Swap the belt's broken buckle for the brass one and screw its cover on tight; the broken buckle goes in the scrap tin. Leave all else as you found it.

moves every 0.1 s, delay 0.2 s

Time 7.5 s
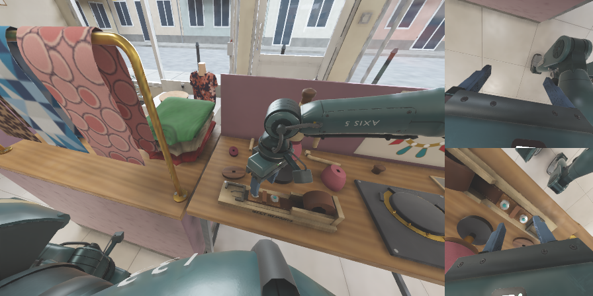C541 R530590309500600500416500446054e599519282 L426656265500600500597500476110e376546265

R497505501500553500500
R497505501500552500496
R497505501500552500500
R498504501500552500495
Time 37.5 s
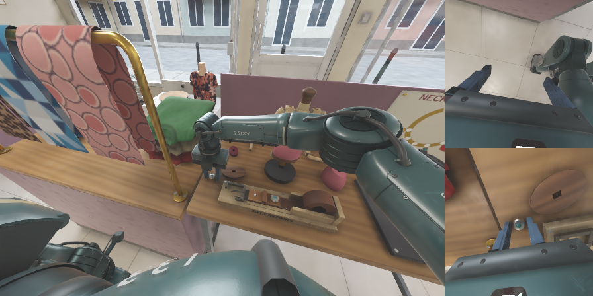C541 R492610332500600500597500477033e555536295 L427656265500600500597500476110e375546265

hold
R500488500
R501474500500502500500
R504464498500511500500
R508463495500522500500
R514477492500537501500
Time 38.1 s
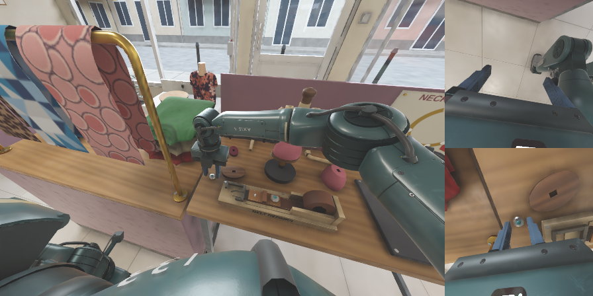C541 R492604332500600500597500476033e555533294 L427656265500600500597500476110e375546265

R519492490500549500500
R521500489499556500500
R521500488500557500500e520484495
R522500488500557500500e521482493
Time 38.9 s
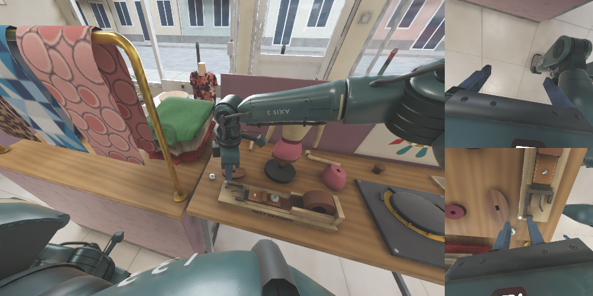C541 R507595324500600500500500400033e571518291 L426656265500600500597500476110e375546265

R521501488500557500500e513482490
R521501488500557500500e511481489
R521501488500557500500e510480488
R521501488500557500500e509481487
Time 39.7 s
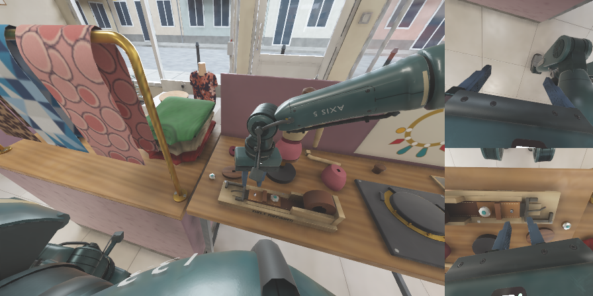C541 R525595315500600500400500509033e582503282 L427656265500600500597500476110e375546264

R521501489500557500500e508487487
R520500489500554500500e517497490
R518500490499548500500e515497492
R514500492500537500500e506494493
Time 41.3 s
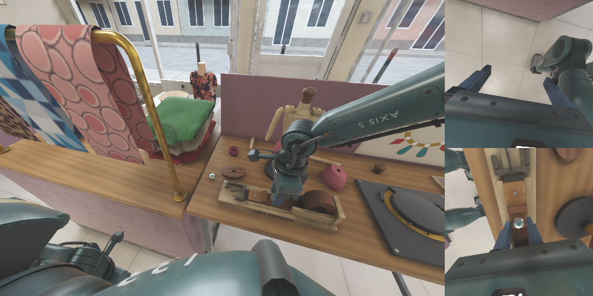C541 R541600307500600500514500599030e586493274 L427656265500600500597500476110e375546264

hold
hold
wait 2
R500500500500500500470
hold
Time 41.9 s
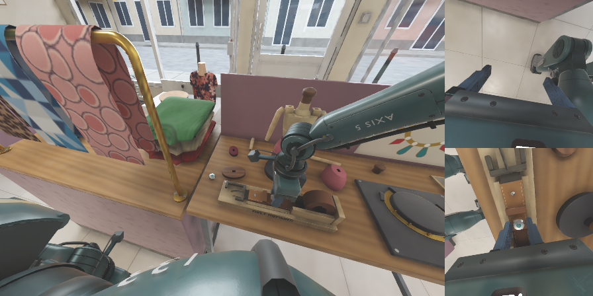C541 R541601307500600500518500598030e585494275 L427656265500600500597500476110e375546264

hold
hold
R500500500500492500500
R500500500500477500500
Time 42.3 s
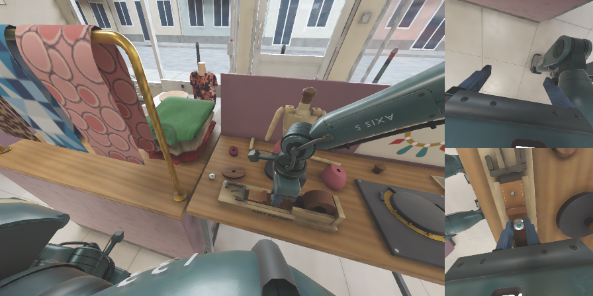C541 R541601307500600500518500598024e585494275 L427656265500600500597500476110e375546264

R500501500500460500500e518515504
R500501500500448500500e531528505
R500501500500442500500e531532505
R500501500500440500500
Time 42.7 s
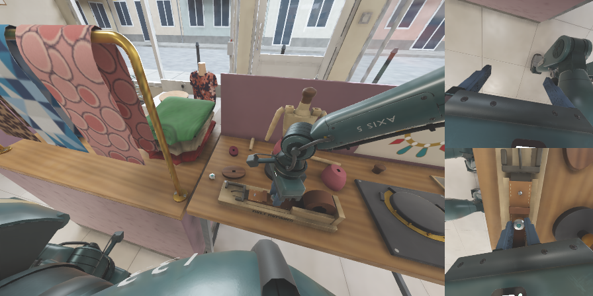C541 R541601307500600500487500599023e588497276 L427656265500600500597500476110e375546264

R500501500500439500500
R500501500500440500500
R500501500499440500500
R500501500499439500500e507511501
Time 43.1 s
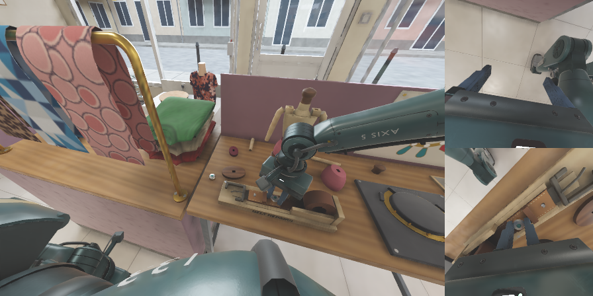C541 R541601307500600500417500555023e598507277 L427656265500600500597500476110e375546265

R500501500500440500500
R500501500500439500500
R500501500500440500500
R500501500500440500500e505508500
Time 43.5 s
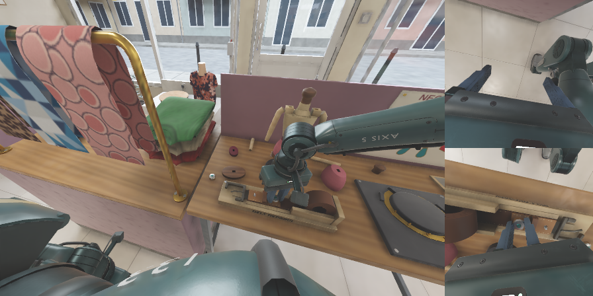C541 R541601307500600500404500471023e601512278 L427656265500600500597500476110e375546265

R500501500500440500500
R501501500499440500500
R501501500499440500500e504507500
R501501500500439500500
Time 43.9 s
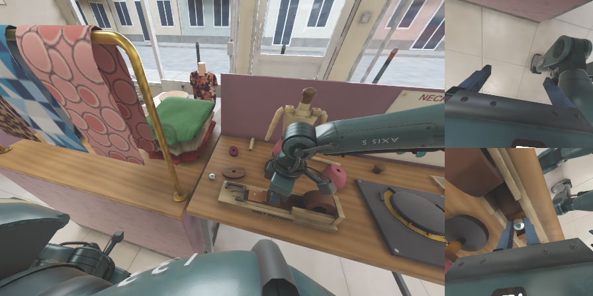C541 R541601307500600500461500408023e604516278 L427656265500600500597500476110e375546264

R500501500500439500500
R500501500499439500500e502506501
R500501500499440500500
R500501500499440500500
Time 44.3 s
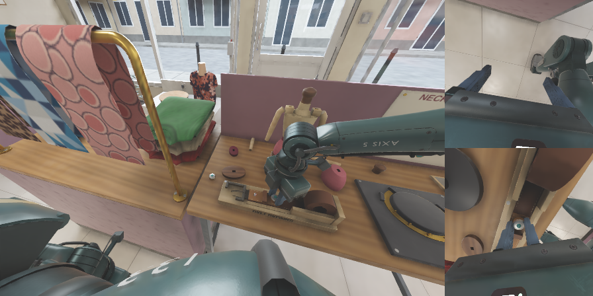C541 R541601307500600500546500411023e605519278 L427656265500600500597500476110e375546264

R500501500500440500500
R500501500500440500500e500505501
R500501500500440500500
R500501500500439500500
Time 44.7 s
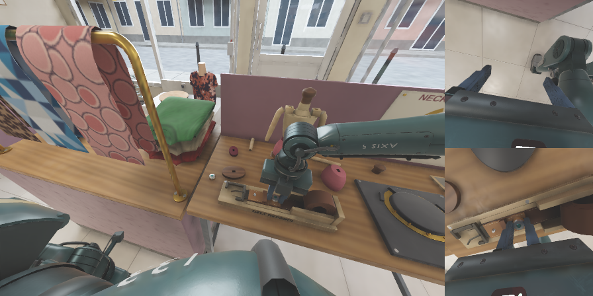C541 R541601307500600500595500468023e607522278 L426656265500600500597500476110e375546265

R500501500500446500500e499502501
R500501500500460500500
R500501500500475500510
R500501500500489500508
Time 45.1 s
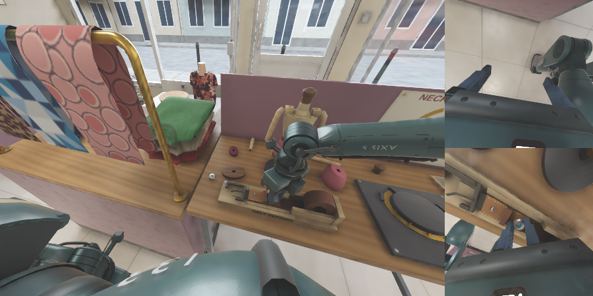C541 R541601307500600500581500558023e607524278 L427656265500600500597500476110e375546265

hold
hold
R499497500500504500500
R500492500500510500500
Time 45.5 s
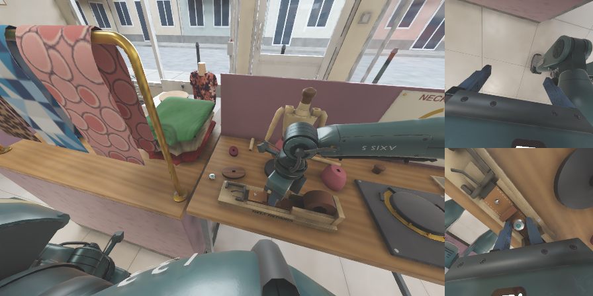C541 R541601307500600500566500575031e607524278 L427656265500600500597500476110e375546265

R500491500500525500500
R500495500500544500500
R500499500500557500500e497493500
R500500500500561500500
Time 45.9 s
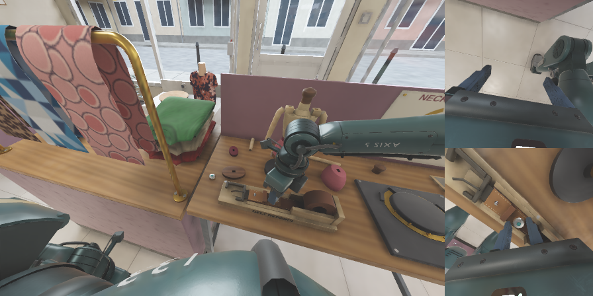C541 R541599307500600500573500568031e608523277 L427656265500600500597500476110e375546265

R500500500500562500500
R500500500500562500500e497493500
R500500500500562500500
R500500500500561500500
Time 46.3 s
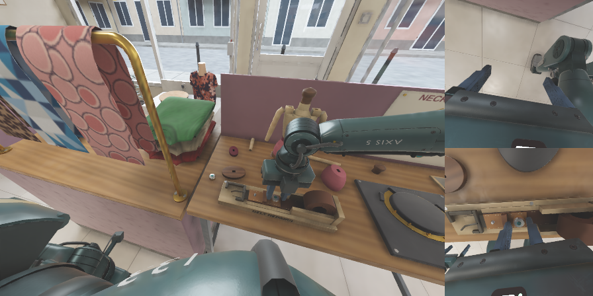C541 R541599307500600500599500483031e607520277 L427656265500600500597500476110e375546265

R500500500500562500500e496490499
R500500500500562500500
R499500500500562500500
R500500500500562500500e495491500
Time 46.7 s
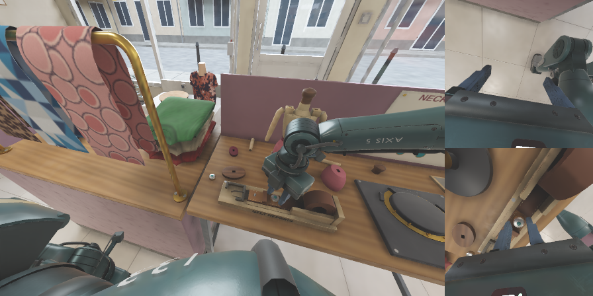C541 R541599307500600500548500412031e605517277 L426656265500600500597500476110e375546265

R500500500500561500500
R500500500500561500500
R500500500500562500500e494489499
R500500500500562500500
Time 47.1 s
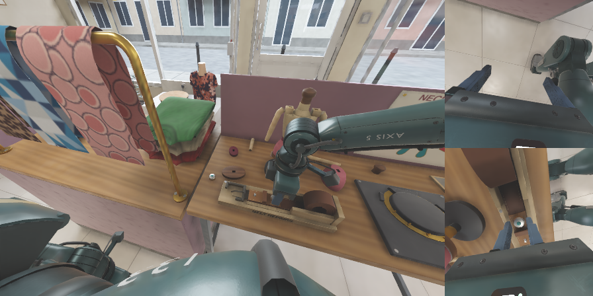C541 R541599307500600500462500408031e603513277 L427656265500600500597500476110e376546265

R500499500500561500500
R500500500500561500500e491487499
R500500500500561499500
R499500500500562500500
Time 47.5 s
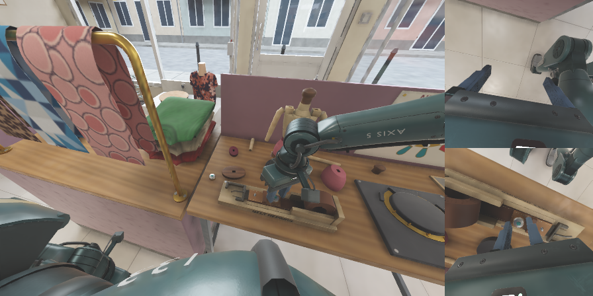C541 R541599307499600500404499473031e601509276 L427656265500600500597500476110e376546265

R500500500500561500500
R501500500500561500500
R500499500500561500500e493492498
R499500500500562500500
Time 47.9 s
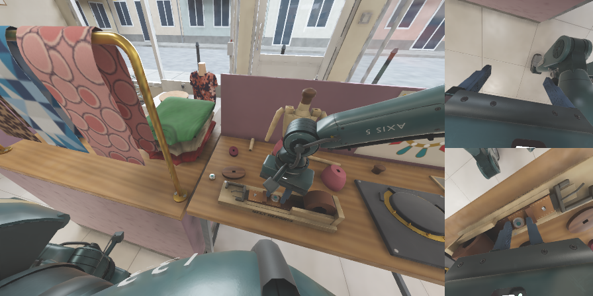C541 R541599307500600500413500549031e597504276 L427656265500600500597500476110e376546265

R500503500500555500500
R500507500500544500500
R500508500499529500500
R500505500499514500500
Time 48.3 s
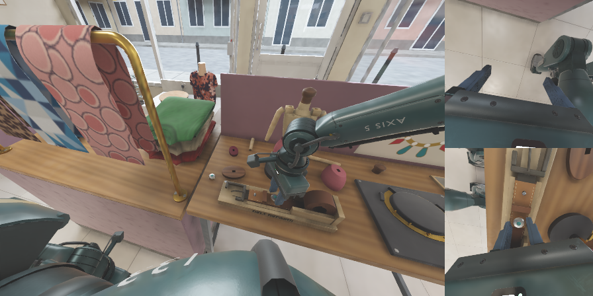C541 R541599307500600500483500599031e593499275 L427656265500600500597500476110e375546264

hold
hold
R500500500500499500469
hold
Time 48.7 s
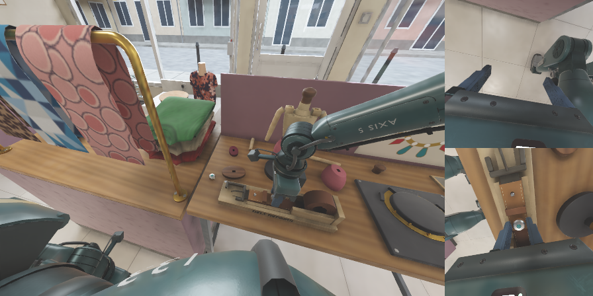C541 R541601307500600499519501598031e590498276 L427656265500600500597500476110e375546264

hold
hold
R500500500501498500500
R500500500501485500500
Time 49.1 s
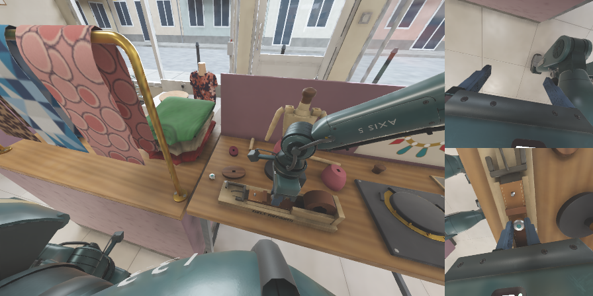C541 R541601307500600499518501598024e590498276 L427656265500600500597500476110e375546264

R500500500500468500500
R500500500500453500500
R500500500500445500500
R500500500500441500500
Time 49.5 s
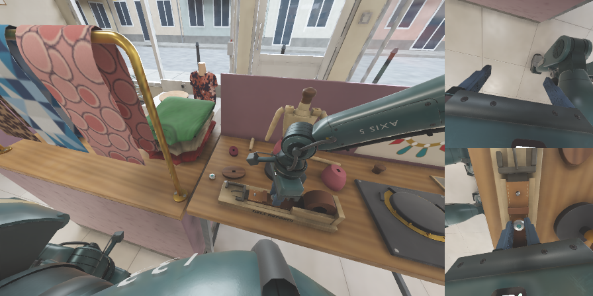C541 R541601307500600500495500600023e592500276 L427656265500600500597500476110e375546264

R500500500500440500500
R500500500500440500500
R500500500500440500500
R500500500500440501500e508510500
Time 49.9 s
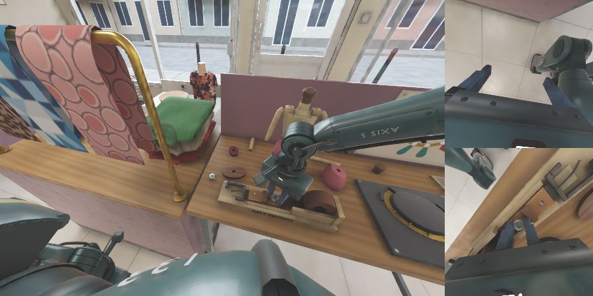C541 R541601307500600499431501572023e597506277 L427656265500600500597500476110e375546264

R500500500500439501500
R500500500500440500500
R500500500500440500500
R500500500500441500500e505508500
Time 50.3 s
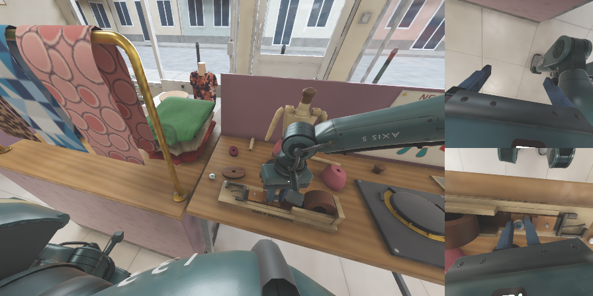C541 R541601307500600500402500482023e601511277 L427656265500600500597500476110e375546264

R500500500500440500500
R500500500500440500500
R500501500500439500500e504506500
R500501500499439500500
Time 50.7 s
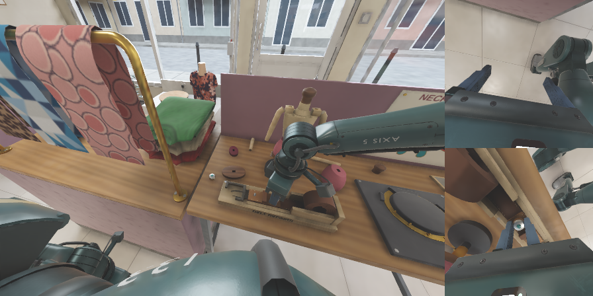C541 R541601307500600500451500413023e603515278 L427656265500600500597500476110e375546264

R500501500499440500500
R500501500499441500500
R500501500500440500500e503506500
R500501499500439500500
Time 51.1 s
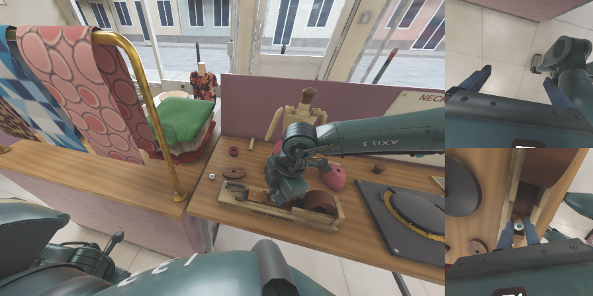C541 R541601307500600500536500407023e605518278 L427656265500600500597500476110e375546265

R500501499499439500500
R500501499499440500500
R500501500499440500500e500504501
R500501500500440500500
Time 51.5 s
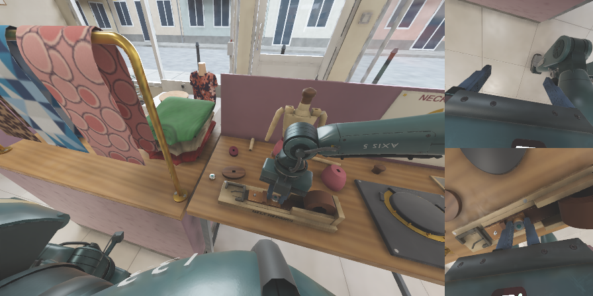C541 R541601307500600501595501468023e606521278 L426656265500600500597500476110e375546265

R500501500500441500500
R501501500500452500500
R501501500500467500510
R500501500500483500507
